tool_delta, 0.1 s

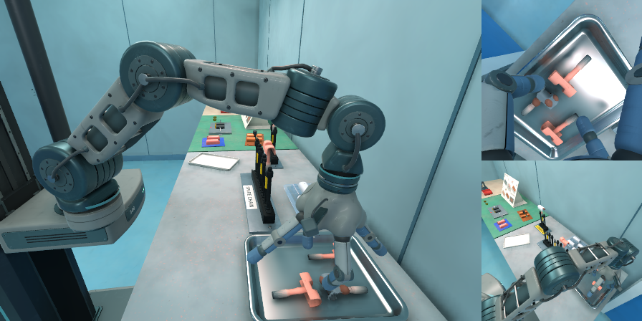R 144 339 316, -5 100 -1, -12 0 99, 70, tips 0 -45 157, 124 0 138, 0 45 157, -124 0 138. Base. Camera 435, 0 40 92, 100 0 0

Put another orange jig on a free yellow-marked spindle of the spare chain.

R499500532500500500499i499500500m500500500r500500500 B500500500
